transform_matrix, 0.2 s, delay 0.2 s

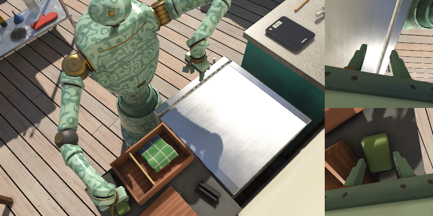R 583 -441 55, 0 0 -100, -19 -98 0, 60. L 397 179 212, 0 0 -100, -100 -1 0, 50. Base. Camera 901 -306 1177, -43 23 -87, 62 77 -10
right matrix: 0.981 -0.193 0.000 0.583 -0.193 -0.981 0.005 -0.441 -0.001 -0.005 -1.000 0.055; gripper: 0.060
left matrix: 0.011 -1.000 0.002 0.397 -1.000 -0.011 0.000 0.179 0.000 -0.002 -1.000 0.212; gripper: 0.050
base: 0.000 0.000 0.000

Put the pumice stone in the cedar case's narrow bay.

right matrix: 0.990 -0.139 0.006 0.532 -0.139 -0.990 -0.001 -0.440 0.006 0.000 -1.000 0.066
left matrix: 0.011 -1.000 0.002 0.396 -1.000 -0.011 0.000 0.179 0.000 -0.002 -1.000 0.212
